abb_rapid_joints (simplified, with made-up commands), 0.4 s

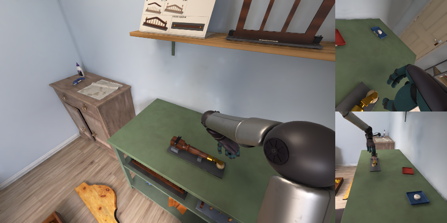R joints -22 32 12 93 -40 78 131, 498 132 176, 0 0 -100, 14 -99 0, 32, tips 15 23 124, 23 70 125, 6 70 125, -10 40 66, -22 39 60. Torso joints 714. Base. Camera 17 197 761, 68 38 -63, 49 -87 0
MoveAbsJ [-22.0,31.6,11.8,92.6,-40.3,78.3,131.1], v10, fine, tool0;
g_MoveTo 32.2;
Set_thumb [14.7,23.0,124.3];
Set_index [23.3,70.5,125.3];
Set_middle [6.0,69.9,125.2];
Set_ring [-10.0,40.3,66.0];
Set_little [-21.5,38.8,59.6];
Set_torso [713.5];
Set_base [0.0,0.0,0.0];

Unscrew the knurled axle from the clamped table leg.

MoveAbsJ [-22.0,31.5,11.7,92.6,-40.2,78.4,131.0], v150, fine, tool0;
Set_thumb [14.7,22.8,123.9];
Set_index [23.3,70.6,125.3];
Set_middle [5.9,70.1,125.2];
Set_ring [-10.0,40.4,66.0];
Set_little [-21.3,38.8,59.7];
Set_torso [669.3];
Set_base [-0.1,-0.2,0.0];
